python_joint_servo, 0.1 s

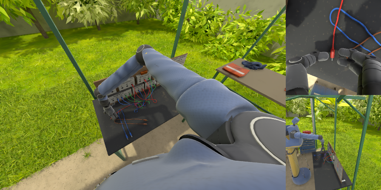R joints 85 7 -125 89 -54 -4 -39, 692 70 27, 0 0 -100, -85 -53 0, 25, tips 0 -24 159, 15 23 160, -15 22 160. Torso joints 922. Base. Head -23 49. Camera 130 -34 914, 60 -26 -76, -40 -92 0
arm.servo_j([1.491, 0.115, -2.190, 1.552, -0.940, -0.073, -0.685])
arm.gripper.move(0.025)
arm.move_thumb(0.000, -0.024, 0.159)
arm.move_index(0.015, 0.023, 0.160)
arm.move_middle(-0.015, 0.022, 0.160)
torso.move(0.922)
base.move(0.000, 0.000, 0.000)
head.move(-0.407, 0.851)

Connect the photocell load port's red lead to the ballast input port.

arm.servo_j([1.456, 0.126, -2.174, 1.522, -0.947, -0.091, -0.722])
arm.gripper.move(0.024)
torso.move(0.921)
